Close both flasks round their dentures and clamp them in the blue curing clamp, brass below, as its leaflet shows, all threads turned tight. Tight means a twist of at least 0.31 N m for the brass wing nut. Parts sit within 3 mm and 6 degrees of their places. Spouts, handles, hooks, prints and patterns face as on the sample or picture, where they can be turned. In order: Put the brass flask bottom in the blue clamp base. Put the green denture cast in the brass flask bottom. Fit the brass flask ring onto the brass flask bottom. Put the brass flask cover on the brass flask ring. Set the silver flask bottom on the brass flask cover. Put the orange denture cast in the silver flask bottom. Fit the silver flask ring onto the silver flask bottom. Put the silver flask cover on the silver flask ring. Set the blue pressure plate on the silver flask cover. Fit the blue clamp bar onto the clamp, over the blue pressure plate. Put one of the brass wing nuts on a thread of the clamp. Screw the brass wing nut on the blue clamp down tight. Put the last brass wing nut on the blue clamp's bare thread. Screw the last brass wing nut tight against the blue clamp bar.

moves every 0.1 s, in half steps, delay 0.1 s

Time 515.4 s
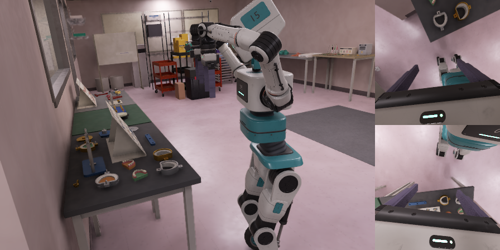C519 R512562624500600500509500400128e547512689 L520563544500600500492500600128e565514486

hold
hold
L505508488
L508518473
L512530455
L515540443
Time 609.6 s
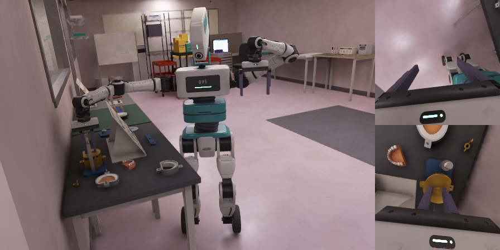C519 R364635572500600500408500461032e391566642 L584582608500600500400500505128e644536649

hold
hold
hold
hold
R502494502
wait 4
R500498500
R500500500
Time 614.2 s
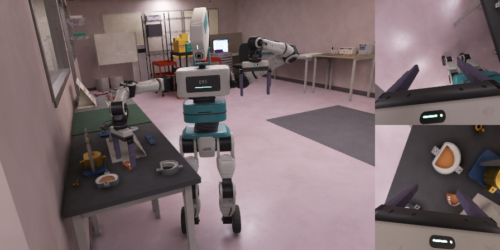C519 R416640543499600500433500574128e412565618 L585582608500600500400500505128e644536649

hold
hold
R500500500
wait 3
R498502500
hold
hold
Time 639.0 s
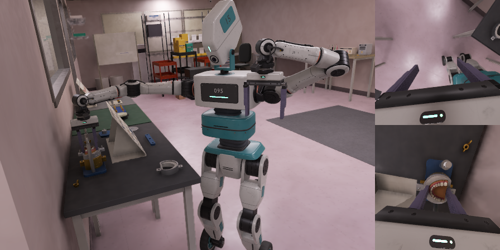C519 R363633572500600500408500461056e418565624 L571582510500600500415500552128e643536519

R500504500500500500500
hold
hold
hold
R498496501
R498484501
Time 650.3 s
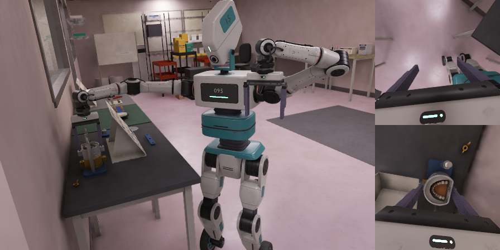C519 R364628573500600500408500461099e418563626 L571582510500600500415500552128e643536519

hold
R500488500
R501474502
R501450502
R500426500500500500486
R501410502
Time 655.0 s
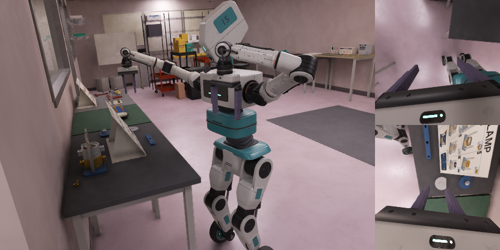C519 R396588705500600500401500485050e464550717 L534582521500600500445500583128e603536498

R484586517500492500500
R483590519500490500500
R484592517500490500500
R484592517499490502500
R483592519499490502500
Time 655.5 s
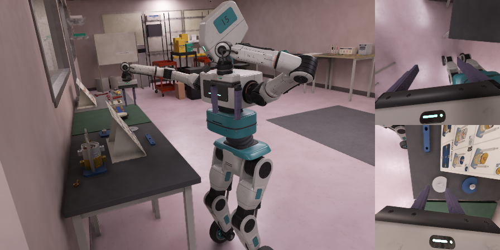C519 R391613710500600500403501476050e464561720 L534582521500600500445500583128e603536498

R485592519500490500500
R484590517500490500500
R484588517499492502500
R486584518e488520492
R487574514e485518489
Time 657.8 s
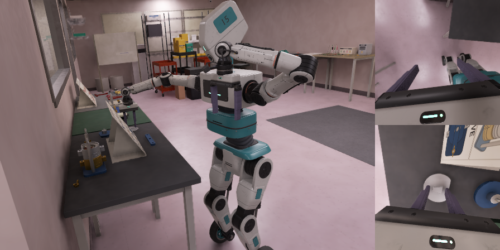C519 R385654717500600500406500467050e459570716 L534582521500600500445500583128e603536498

hold
R500500500
R500500500500500500470
hold
hold
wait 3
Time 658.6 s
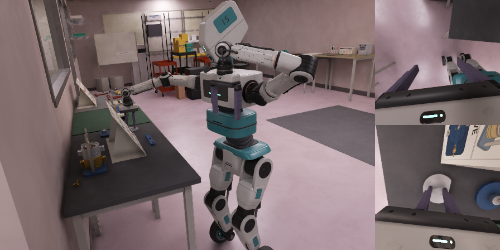C519 R385655717500600500406500466032e458570716 L534582521500600500445500583128e603536498

hold
hold
R500488500
R500474500
R501448498
R502424495501502498500
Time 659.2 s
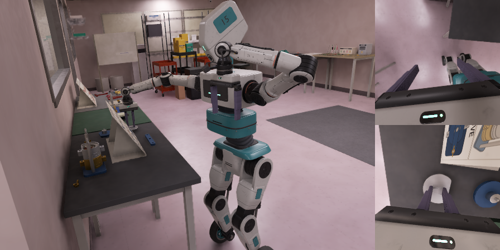C519 R385651717500600500406500467031e459570716 L534582521500600500445500583128e603536498

R506410487
R511406474500502500500
R522414455500504500500
R531424440
R534434428498502499500
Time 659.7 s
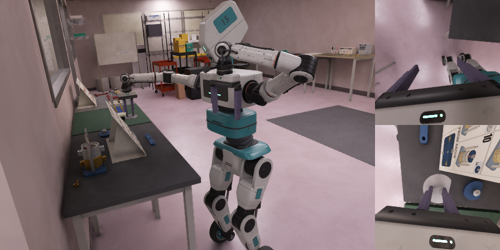C519 R389627709500600501405500469031e463566720 L534582521500600500445500583128e603536498

R535442421498504499500
R533446416
R530448413499504497500e492480488
R527448411e485470480
R521448413500504500500
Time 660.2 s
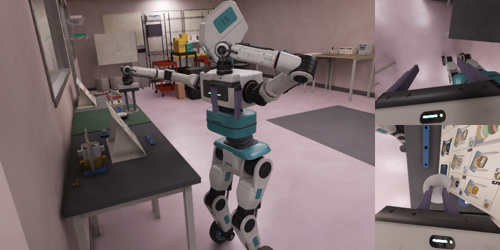C519 R398611687500600500404500472031e463564720 L534582521500600500445500583128e603536498

R514448410500504500500
R506450408498504499500
R499450410
R492450409500502500500
R488450409500504500500e471450428
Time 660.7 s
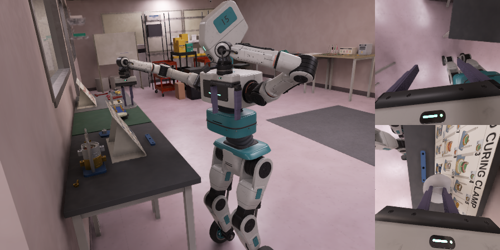C519 R400597662500600500403500475031e456554709 L534582521500600500445500583128e603536498

R483450411
R478448411499502502500
R477452415
R478460427
R482468442
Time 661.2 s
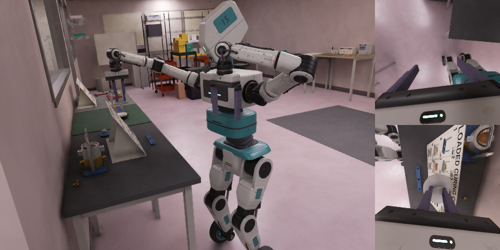C519 R395583637501600500403501477031e448542686 L534582521500600500445500583128e603536498

R489478462
R494488480
R497494492
hold
hold
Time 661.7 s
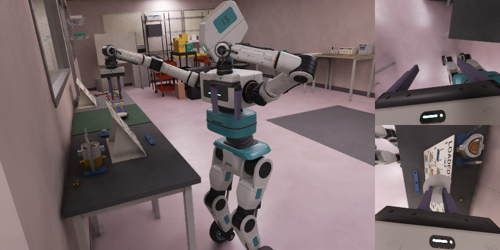C519 R392580630500600500403500477031e447539673 L534582521500600500445500583128e603536498

B501500501
B509500511
B524501528
B539502544
R495504491 L497504492 B547502553
R499502493 B547502553
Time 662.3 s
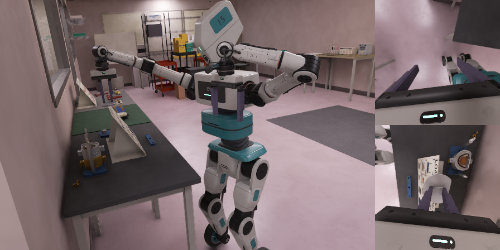C519 R382579606500600500405500468031e436539659 L535582511500600500437500577128e605536496

B540501545
B526501529
R501496506 B510500511
R503494510 L501498506
hold
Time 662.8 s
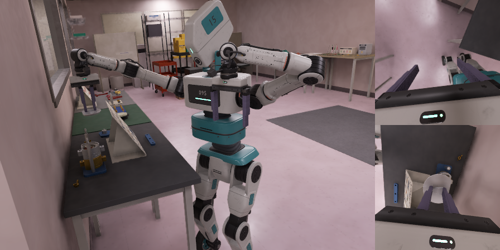C519 R373580575500600501410501457031e417539629 L536583499500600500428500569128e608536492

R499498502
hold
hold
hold
hold
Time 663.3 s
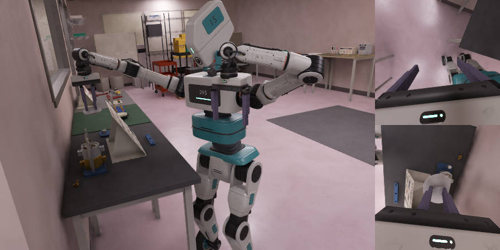C519 R373580576500600500410500457031e418539631 L536583500500600500428500569128e607536493

hold
R495518496
R491540496
R482566494
R477584491500502500500
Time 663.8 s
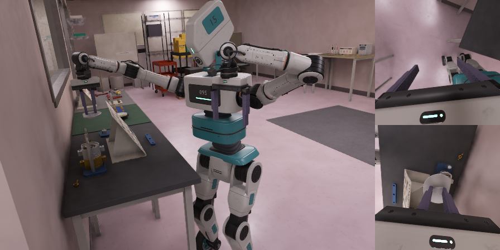C519 R372586576500600500410500457031e417541631 L536583500500600500428500569128e607536493

R476594489500504500500
R476596489500504500500
R476594489500504500500
R478586489499504502500
R486564492
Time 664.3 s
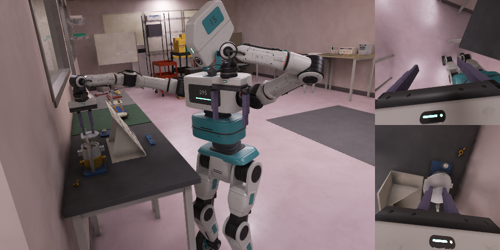C519 R365612573500600501408501460031e413552630 L535583500500600500428500569128e607536493

R491540498
R496518499
hold
hold
hold
hold
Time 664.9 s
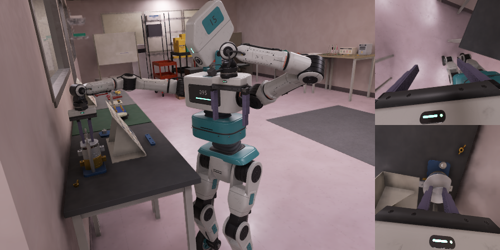C519 R363620572500600500408500461031e412557629 L536583500500600500428500569128e607536493

hold
R502498501
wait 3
R502500501
R500504503
R499506502
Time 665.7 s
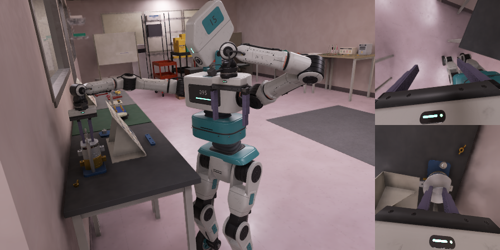C519 R363620572500600500408500461031e412556629 L535583500500600500428500569128e607536493

R500508500
R500508500
R502508501
R502508501
R500508500
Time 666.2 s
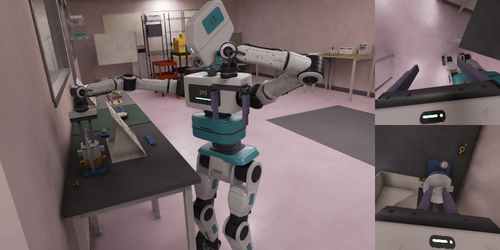C519 R363623572500600500408500461031e412558630 L536583500500600500428500569128e607536493

R500506500
hold
hold
R500502500500500500511
hold
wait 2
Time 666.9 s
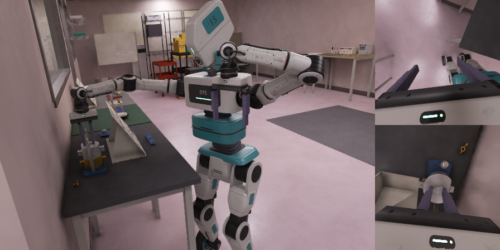C519 R363624572500600500408500461037e412558630 L536583500500600500428500569128e607536493

R500492500
R500478500
R498454503500508500500
R497428508500520500500
R491418523500530500514e510460500
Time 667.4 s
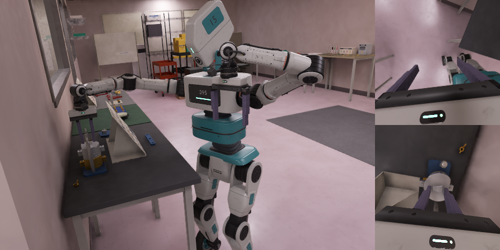C519 R363619573500600500407500463042e412556630 L536583500500600500428500569128e607536493

R480426550500540500500
R470440575500548500539
R464456590500554500500
R466466594501556498540
R471472593501558498528
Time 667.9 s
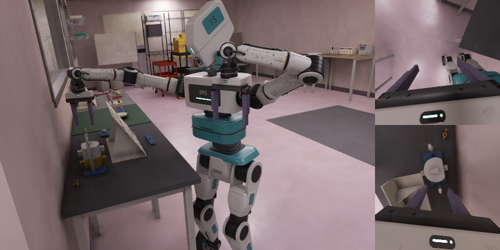C519 R357601588500600499400500503079e414549635 L536583500500600500428500569128e607536493

R477474592502558501500
R483476594502558501500
R493476594502558501500
R500476594500558500500
R509476596500556500500
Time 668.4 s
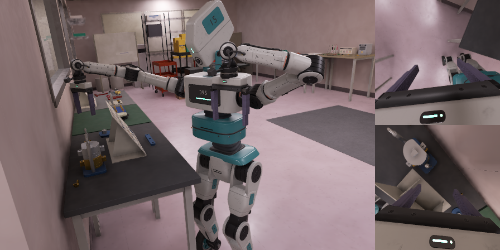C519 R351593614500600500417500556107e415547648 L536583500500600500428500569128e607536493

R516476596501556498500
R524476599501556498500
R529474599502552501500
R531476593502546501500e529502566
R531478583501538498500e534486555
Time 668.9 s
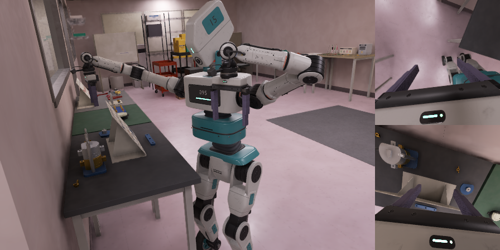C519 R356586642500600500458500591107e420550668 L536583500500600500428500569128e607536493

R526484562501526498500e528486540
R515492536501514498500e516492522
R507496518501506498500e508494509
R504498505e505494504
hold
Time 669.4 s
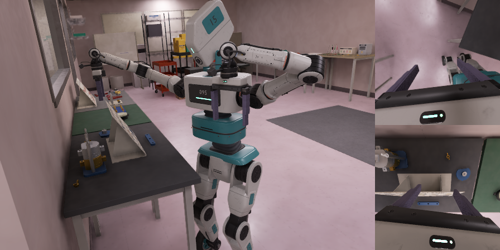C519 R362583656500600500479500598107e426548678 L536582500500600500428500569128e607536492

hold
hold
B496500502
B486500510
B473500520
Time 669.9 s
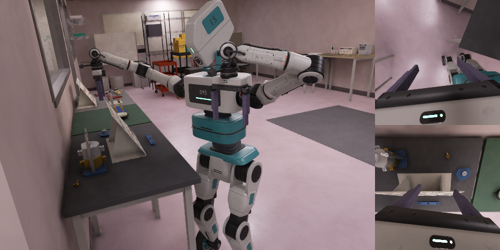C519 R362583656500600500479500598107e427547678 L536583500500600500428500569128e608536493

R503496502 B460499530
B450498537
R502500501 L503498503 B443498541
B441498543
R500500500 L501500501 B443498542
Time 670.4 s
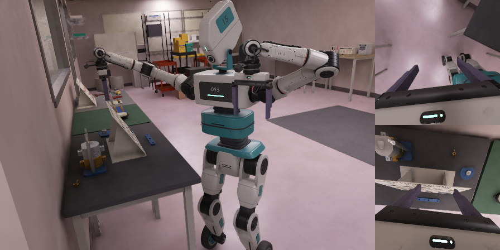C519 R372583652500600500467500594107e434547681 L563583518500600500420500560128e636536519

B449498538
B458498531
B470499522
R497502500 B484500512
L496502495 B496500502
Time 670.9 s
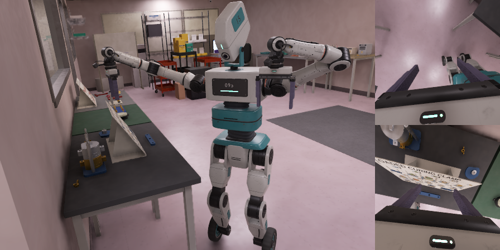C519 R385582650500600500455500589107e441547687 L592582542500600499413500549128e663536553

R498502497 B501500490
B501500478
R501500504 L500498503 B500500467
L500498503 B500500457
R500500503 B500500448
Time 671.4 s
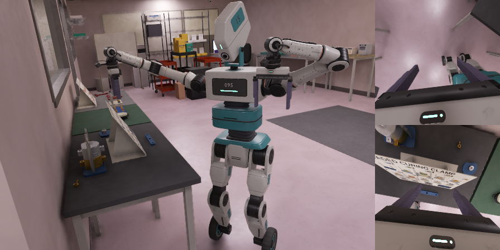C519 R386583661500600500460500592107e444547695 L586583542500600500416500554128e658536549

B500500440
R500500503500502500500 L499500501 B499500434
B499500429
B500500425
B500500424
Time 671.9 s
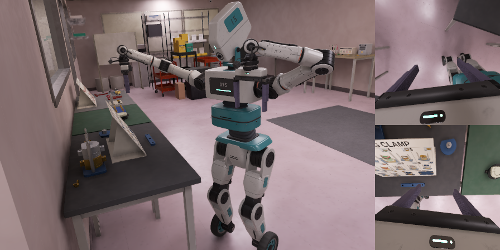C519 R395583705500600500484500599107e460547723 L561583541500600500431500572128e633536531

B500500426
L500500500 B500500428
B500500432
B500500438
B500500446
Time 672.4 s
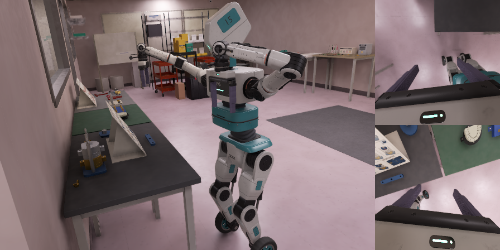C519 R419583752500600500512500599107e487547751 L532583548500600500454500589128e598536518

B500500455
L502500498 B500500465
R498500498 B500500476
B500500488
R498500498500498500500 L500500498 B504500501
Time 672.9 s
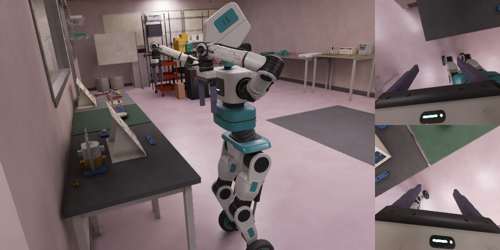C519 R438583775500600500528500596107e505547763 L517583555500600500469500595128e577536515

R498500498 B514500515
B527501530
R493502495 B540502544
L497502495 B551502555
B557503561
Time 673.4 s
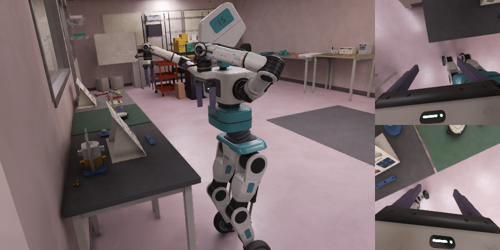C519 R418583760500600499519501598107e485547754 L515582547499600500461500592128e578536512

R497500497 B558503563
B556503561
L502500501 B550503555
B540502544
R504498504 B527501531
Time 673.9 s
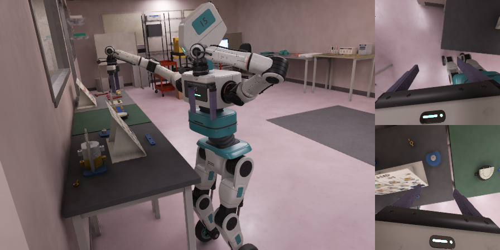C519 R366583707501600500496500600107e434547718 L510583524500600500441500581128e580536504

B514500516
R505500507 L502498505
hold
hold
hold
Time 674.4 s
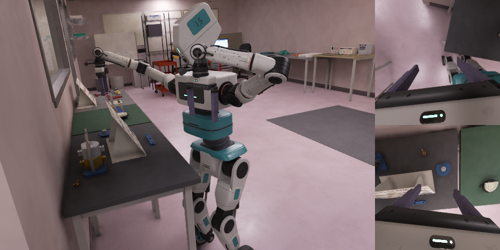C519 R356583693500600500490500600107e422547707 L510582518500600500436500577128e581536503

hold
hold
hold
R489508507500506500500
R474518513500512500500e487504486
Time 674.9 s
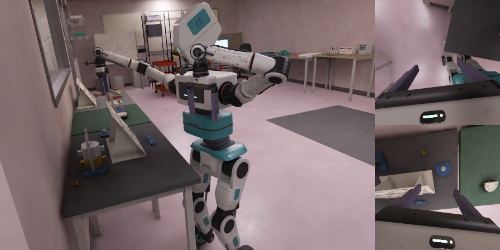C519 R356583694500600500491500600107e422547708 L510583518500600500436500577128e581536503

R459534523502522501500e476512477
R449552528502534501500e473516471
R456570525500544500500e477522480
R466582520500550500500
R477586512501554503500
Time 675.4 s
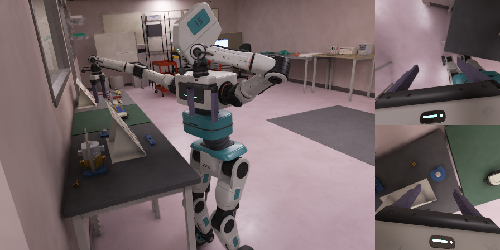C519 R345597700501600500521500598107e417550701 L510582518500600500436500577128e581536503

R487586506501554503500
R495586501499552502500
R497588501499552502500
R499592502500554500500e507540516
R500594500500552500500
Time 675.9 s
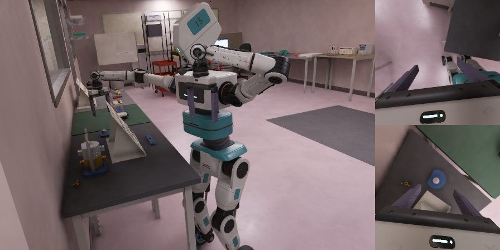C519 R342622701500600500567500574107e417560705 L510583518500600500436500577128e581536503

R500588500500544500500
R500578500499534502500
R500556500499522502500
R500532500500510500500
R500514500
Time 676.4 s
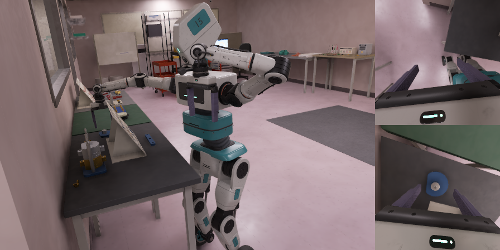C519 R342642701500600500588500548107e417567707 L510582518500600500436500577128e581536503

hold
hold
hold
R499516502
R499534502
R500546500
